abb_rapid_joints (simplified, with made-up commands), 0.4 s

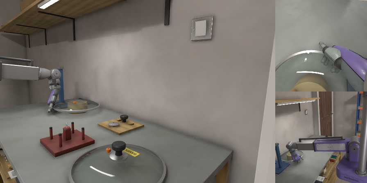R joints -12 84 158 -16 -89 -140, 685 46 21, 51 -49 -70, -73 18 -66, 0, tips 59 98 79, 21 54 95, 5 57 101, -11 38 79, -29 46 83. Torso joints 540. Base. Camera 381 -1052 309, 63 76 -15, 78 -63 2
MoveAbsJ [-12.3,83.9,157.8,-15.6,-89.2,-139.6], v10, fine, tool0;
g_MoveTo 0.0;
Set_thumb [59.5,98.2,79.2];
Set_index [21.3,53.9,95.3];
Set_middle [5.1,57.0,101.3];
Set_ring [-10.8,37.6,78.6];
Set_little [-28.6,46.0,82.8];
Set_torso [540.2];
Set_base [0.0,0.0,0.0];

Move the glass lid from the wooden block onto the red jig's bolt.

MoveAbsJ [-11.6,83.8,166.5,-13.3,-91.2,-140.7], v100, fine, tool0;
Set_thumb [54.5,99.8,77.8];
Set_index [21.6,48.2,88.1];
Set_middle [5.2,49.7,93.4];
Set_ring [-10.8,36.2,73.5];
Set_little [-27.7,44.8,80.6];
